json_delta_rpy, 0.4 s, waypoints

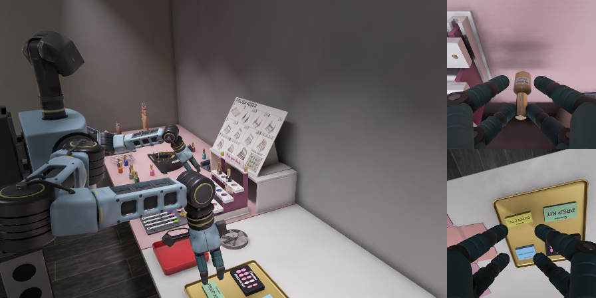R 265 -504 940, 12 -4 -99, 34 94 0, 28, tips 19 -22 131, 19 22 131, -19 22 131, -19 -22 131. L 605 183 869, 45 -6 -89, 13 99 0, 26, tips 18 21 131, 19 -21 131, -19 -13 132, -19 12 131. Base. Camera -46 -1023 1458, 53 78 -33, 82 -57 -1

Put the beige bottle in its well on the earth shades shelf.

{"right": {"position": {"x": -0.3, "y": -0.3, "z": -0.1}, "thumb": {"thumb_x": 0.0, "thumb_y": -0.2, "thumb_z": 0.0}, "index": {"index_x": 0.0, "index_y": 0.3, "index_z": 0.0}, "middle": {"middle_x": 0.0, "middle_y": 0.2, "middle_z": 0.6}, "ring": {"ring_x": 0.0, "ring_y": 0.6, "ring_z": 0.5}}, "left": {"position": {"x": -45.5, "y": -89.5, "z": 57.4}, "thumb": {"thumb_x": 0.0, "thumb_y": 0.1, "thumb_z": 0.0}, "index": {"index_x": 0.0, "index_y": 0.1, "index_z": 0.1}, "middle": {"middle_x": 0.0, "middle_y": 6.3, "middle_z": -1.9}, "ring": {"ring_x": 0.0, "ring_y": -6.8, "ring_z": -2.7}}, "base": {"forward": -0.1, "left": -0.1, "turn_left": 0.0}}
